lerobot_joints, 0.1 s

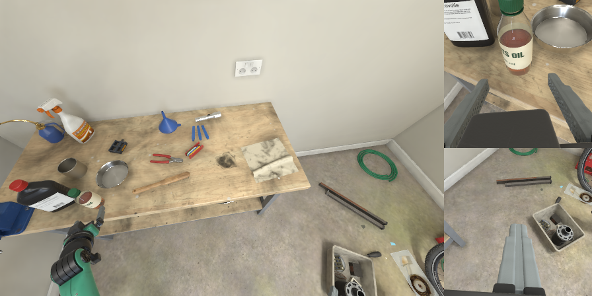R joints 53 -26 89 4 -13 -5, 173 -419 181, 48 -60 -64, -78 -62 0, 0. L joints 39 7 90 -1 -46 1, 389 516 312, 61 50 -61, 64 -77 0, 80. Torso joints 428. Base. Camera 270 2 988, 55 1 -83, 2 -100 0
{"right_j1.pos": 52.5, "right_j2.pos": -26.1, "right_j3.pos": 89.2, "right_j4.pos": 4.2, "right_j5.pos": -12.7, "right_j6.pos": -4.8, "right_grip.pos": 0, "left_j1.pos": 38.7, "left_j2.pos": 7.4, "left_j3.pos": 90.4, "left_j4.pos": -1.1, "left_j5.pos": -45.7, "left_j6.pos": 1.2, "left_grip.pos": 100, "t1.pos": 428.4, "forward.pos": 0.0, "left.pos": 0.0, "turn_left.pos": 0.0}

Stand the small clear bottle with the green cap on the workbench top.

{"right_j1.pos": 52.4, "right_j2.pos": -26.1, "right_j3.pos": 89.2, "right_j4.pos": 4.3, "right_j5.pos": -12.8, "right_j6.pos": -4.8, "right_grip.pos": 0, "left_j1.pos": 38.6, "left_j2.pos": -0.3, "left_j3.pos": 100.4, "left_j4.pos": -1.0, "left_j5.pos": -46.5, "left_j6.pos": 1.4, "left_grip.pos": 100, "t1.pos": 428.4, "forward.pos": -0.1, "left.pos": 0.0, "turn_left.pos": 0.0}
